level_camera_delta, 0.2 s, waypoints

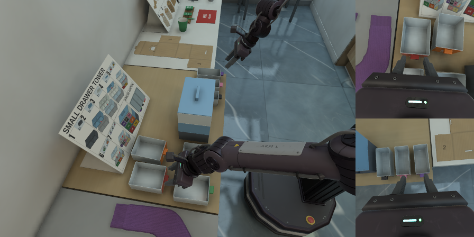R 224 664 850, -49 87 9, 17 0 99, 48. L -54 731 299, -56 82 10, 18 0 98, 47. Base. Camera 812, -3 79 61, 100 4 0

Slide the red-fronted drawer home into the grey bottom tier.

R500500500 L497519500 B500500500
